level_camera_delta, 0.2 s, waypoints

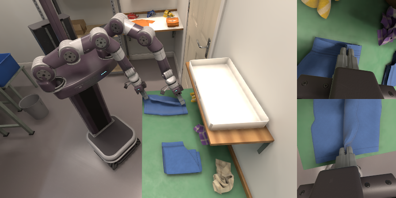R -77 826 788, 38 91 -15, 2 -17 -99, 3. L 172 846 740, 44 78 -45, 1 -51 -86, 4. Base. Camera 1653, -5 73 68, 100 7 0

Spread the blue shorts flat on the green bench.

R500518522498500500497 L500508511496500500497
